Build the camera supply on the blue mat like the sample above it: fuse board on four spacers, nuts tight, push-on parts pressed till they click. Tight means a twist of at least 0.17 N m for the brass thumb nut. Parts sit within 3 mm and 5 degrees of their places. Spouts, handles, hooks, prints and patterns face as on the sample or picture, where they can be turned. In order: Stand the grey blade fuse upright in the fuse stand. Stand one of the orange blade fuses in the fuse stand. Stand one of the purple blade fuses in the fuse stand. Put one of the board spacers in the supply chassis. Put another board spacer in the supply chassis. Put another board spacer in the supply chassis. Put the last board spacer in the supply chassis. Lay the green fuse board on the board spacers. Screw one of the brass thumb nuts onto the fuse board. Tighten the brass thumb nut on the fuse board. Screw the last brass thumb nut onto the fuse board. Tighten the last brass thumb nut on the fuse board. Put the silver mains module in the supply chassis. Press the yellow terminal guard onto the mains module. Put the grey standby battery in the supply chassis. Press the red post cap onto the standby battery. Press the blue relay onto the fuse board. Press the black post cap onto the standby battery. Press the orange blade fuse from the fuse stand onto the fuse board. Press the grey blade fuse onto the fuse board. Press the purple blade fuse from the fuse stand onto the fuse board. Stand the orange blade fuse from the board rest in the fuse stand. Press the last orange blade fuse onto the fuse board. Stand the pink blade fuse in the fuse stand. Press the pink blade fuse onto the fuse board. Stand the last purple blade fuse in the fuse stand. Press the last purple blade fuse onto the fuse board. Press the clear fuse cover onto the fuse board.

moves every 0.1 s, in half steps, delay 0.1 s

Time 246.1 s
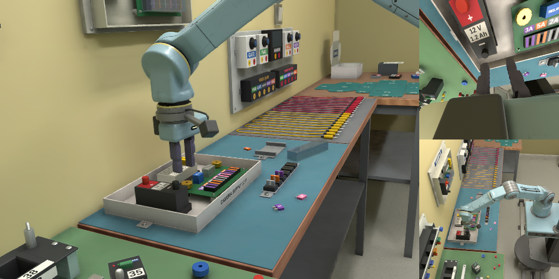C516 R483566426500600501560500580028e552476407

R542510528500536500500
R542512528500536500500
R540510527500536500500
R541510526500536500500
R541510526500536500500
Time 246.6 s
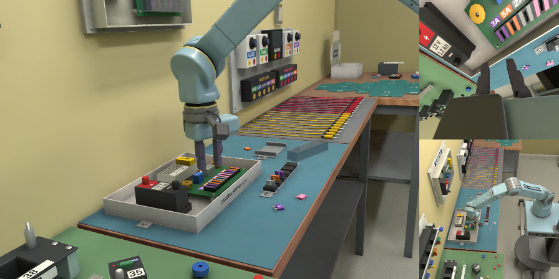C516 R494568434499600500584500555028e556471407

R541510526499536498500
R542510528499536498500
R542512528500536500500
R542510528502536499500
R541510526502536499500
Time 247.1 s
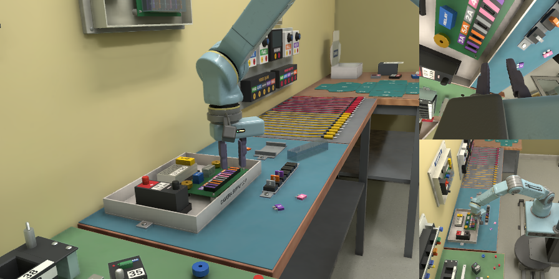C516 R506571441500600500597500523028e558467408

R540510527500536500500
R540510529500536500500
R542510528500536500500
R542510528500536500500
R542512528500538500500
